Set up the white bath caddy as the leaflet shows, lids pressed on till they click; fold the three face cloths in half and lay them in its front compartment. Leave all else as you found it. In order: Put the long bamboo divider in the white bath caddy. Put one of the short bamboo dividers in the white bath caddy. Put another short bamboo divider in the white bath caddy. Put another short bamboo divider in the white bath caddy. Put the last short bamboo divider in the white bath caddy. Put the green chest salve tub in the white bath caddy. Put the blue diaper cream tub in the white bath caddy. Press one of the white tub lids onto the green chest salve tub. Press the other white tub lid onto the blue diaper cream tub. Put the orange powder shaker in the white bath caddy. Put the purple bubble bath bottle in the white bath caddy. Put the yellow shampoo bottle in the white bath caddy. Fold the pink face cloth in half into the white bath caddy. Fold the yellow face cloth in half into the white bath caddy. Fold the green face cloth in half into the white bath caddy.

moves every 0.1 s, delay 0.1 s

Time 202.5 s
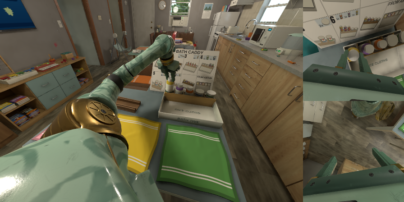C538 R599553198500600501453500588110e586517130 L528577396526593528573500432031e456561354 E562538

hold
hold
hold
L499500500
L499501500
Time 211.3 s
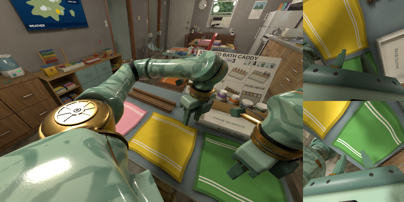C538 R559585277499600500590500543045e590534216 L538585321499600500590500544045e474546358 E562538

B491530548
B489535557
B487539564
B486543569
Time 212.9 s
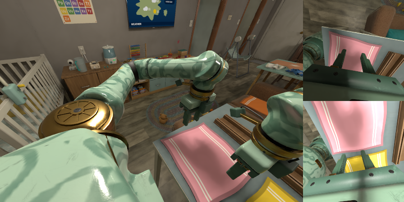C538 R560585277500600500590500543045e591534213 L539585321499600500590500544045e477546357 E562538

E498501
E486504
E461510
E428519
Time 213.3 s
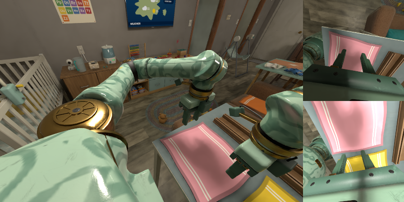C539 R558585279500600500589500546045e592533216 L536585322500600500589500547045e473546356 E560538

E397527
E372533
E358536
E357537
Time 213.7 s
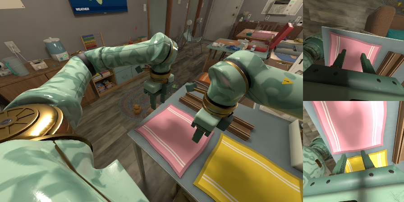C545 R529582301500600500560500580045e587531259 L490582330500600500559500581045e420543333 E534545

E368534
E389529
E420520
hold
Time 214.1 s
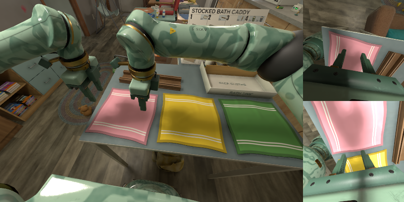C554 R486579307500600500508500600045e557528302 L437579311500600500507500600045e376540276 E502553

hold
hold
hold
hold
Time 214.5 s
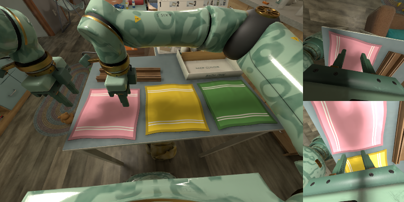C555 R478578306500600500497500600045e549527309 L429578304500600500497500600045e372539263 E496555

hold
hold
R501505501 L500505501
R501511503 L501511503
R501517504 L501517505500501500500
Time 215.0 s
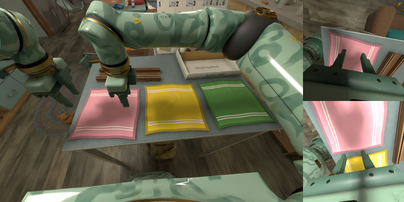C555 R478581306500600500497500600045e549529309 L429581305500600500497500600045e372541263 E496555

R501522505 L501521505
R501525503500501500500 L500524504
R501524502 L500525502501500499500
R501524500 L500524500
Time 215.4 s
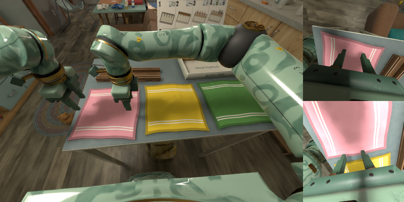C555 R478591308501600500498500600045e550535309 L429591307500600500497500600045e373547262 E496555

R500523499 L500523499
R500519500 L500519500
R500514500 L501514500
R500507499
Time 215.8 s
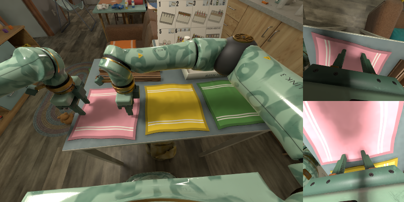C555 R478600308500600500498500600045e550540309 L429600307500600500497500600045e373552261 E496555

L500501499
hold
hold
hold
R500500500 L501501500
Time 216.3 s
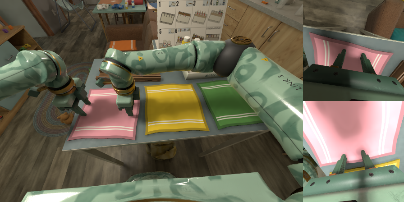C555 R478601308500600500498500600045e550541309 L429601307500600500497500600045e373552261 E496555

R500502500 L501502500
R500503499 L500502499
R500502499 L500502499
R500502500 L500502500
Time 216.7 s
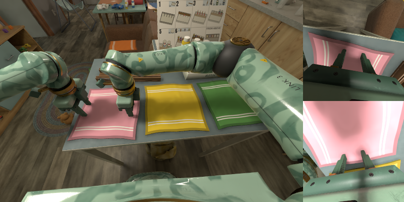C555 R478602308500600500498500600045e549541309 L429602307500600500497500600045e373553261 E496555

R501502500 L500502500
R501502500 L500502500
R500502500 L500502499
L500502499
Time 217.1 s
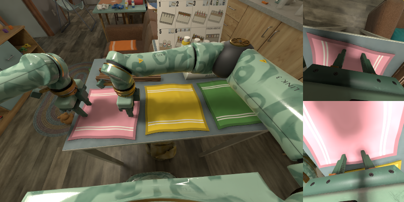C555 R478602308500600500498500600045e549542309 L429603307500600500497500600045e373553261 E496555

R501502500 L500502500
L500502500
hold
R500502500500500500500
hold
R501502500500500500496 L500502500500500500495
hold
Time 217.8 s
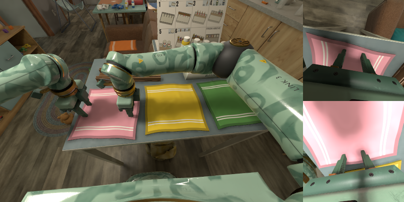C555 R478602308500600500498500600045e549542309 L429603307500600500497500600045e373554261 E496555

hold
hold
R500502500500500500494 L500502500500501501495
hold
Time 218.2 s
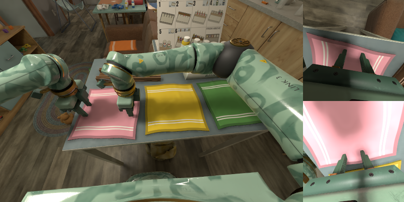C555 R478602308500600500498500600036e550542309 L429603307500600500497500600037e373554261 E496555

R500503499500500500495 L500502500500500500494
hold
R500502499499500500494 L500502500500500500495
hold
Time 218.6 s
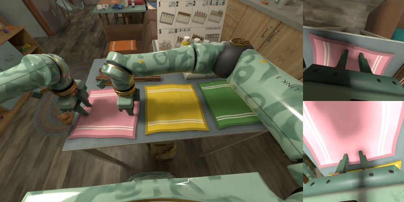C555 R478602308500600500498500600027e550542309 L429603307500600500498500600028e373554261 E496555

R501502500500500500495 L500502500500500500495
hold
R500503500500500500495 L500502500500500500494
hold
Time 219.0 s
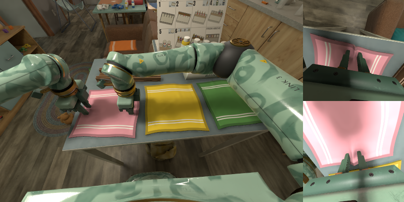C555 R478602308499600501498499600019e550542309 L429603307500600500498500600019e373554261 E496555

R500502500500500499494 L500502500500500500495
hold
R501503500500500500494 L500502500500500500493
hold
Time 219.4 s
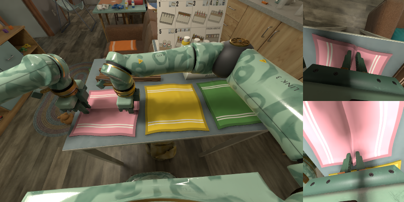C555 R478602308500600501498499600008e550542309 L429603307500600500498500600007e373554261 E496555

R500502500
hold
hold
hold
L500503500
hold
L500502500
hold
R501503500
hold
R500502500
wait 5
R501503500
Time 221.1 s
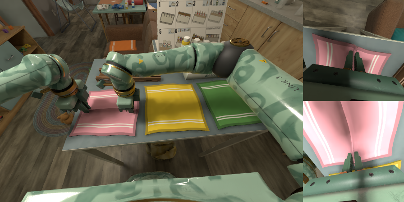C555 R478602308500600501498499600008e549542309 L429603307500600500498500600007e373554261 E496555

hold
hold
R500502500
hold
hold
hold
R501503500
hold
hold
R500502500
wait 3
R501503500
hold
hold
R500502500
hold
hold
R501503500
hold
hold
R500502500
hold
hold
R501503500
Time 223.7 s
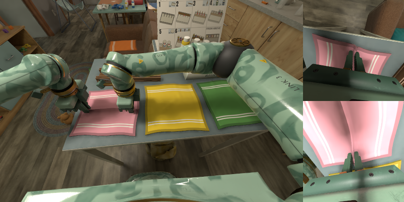C555 R478602308500600501498499600008e549542309 L429603307500600500498500600007e373554261 E496555

hold
hold
R500502500
hold
hold
R501503500
hold
hold
R500502500
hold
hold
hold
R501503500
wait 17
R501501500 L500501499
R501500500 L500500499
R500498500 L500498500
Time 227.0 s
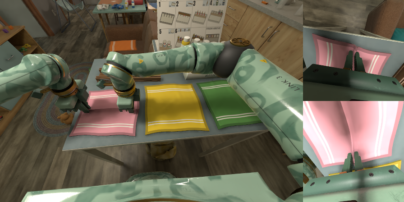C555 R478602308500600501498499600008e550541309 L429603307500600500498500600007e373553261 E496555

R500495500 L500495499
R501493499500500500495 L500493499500500500495
R501491499 L500491499
R500489499 L500489500
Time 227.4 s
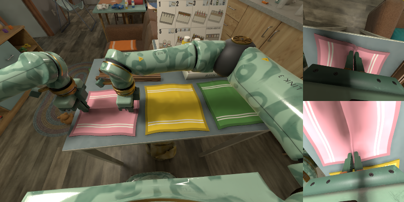C555 R478600308500600501498499600004e550540309 L429601307500600500498500600004e373552261 E496555

R500487500 L500487500
R500485500 L500486500
R501484499 L500484499
R501484499 L500484499
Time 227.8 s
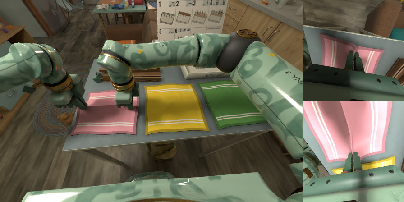C555 R478594308500600501498499600004e550535309 L429595307500600500498500600004e373548262 E496555

R500485500 L500485499
R500491500 L500491500
hold
hold
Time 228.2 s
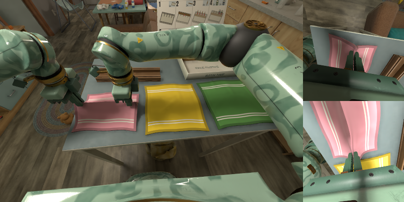C555 R478589308500600501498499600004e550533309 L429590307500600500498500600004e373546263 E496555

hold
R500494499 L500494499501500500500
R500488500501500500500 L500488500502500500500
R501482500503500500500 L500482500503500500500
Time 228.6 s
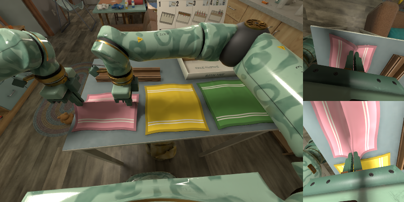C555 R478588308500600501498499600004e550532309 L429589307500600501498499600004e372545262 E496555

R501479501504500500500 L500479500504500500500
R500480501504499500500 L500479501504499501500
R500482502504499499500 L500482502505499501500
R500484503506499500500 L500485502507499500500
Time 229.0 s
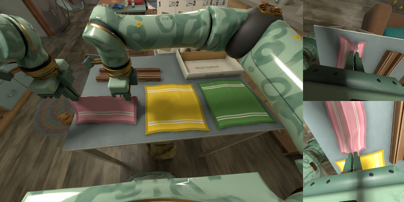C555 R478579309500600506497494600004e550524308 L429579307499600507497493600004e372540262 E496555

R500485503508499500500 L500485502508499500500
R500486504509499500500 L500486503509499501500
R500487505509499501500 L500487504509499501500
R500488506509499501500 L500488504509499500500
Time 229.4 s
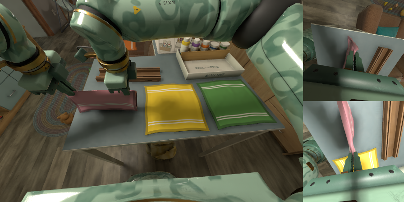C555 R478573311499598518496482598004e550518307 L429573309499598519496481598004e371538261 E496555

R500489507510499500500 L500488504509499500500
R500491507510499500500 L500490504509498500500
R500492507509498500500e501496499 L500492504509498501500
R501495506507499500500e502499500 L500495503507499501500
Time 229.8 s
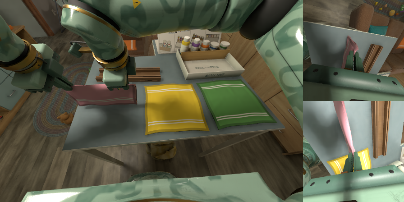C555 R478568314498595532494468595004e550515306 L429569311498595532494468595004e370538259 E496555

R501498505505499500500e500497499 L500498502505500500500
L500499501
R500499500501500500500
hold
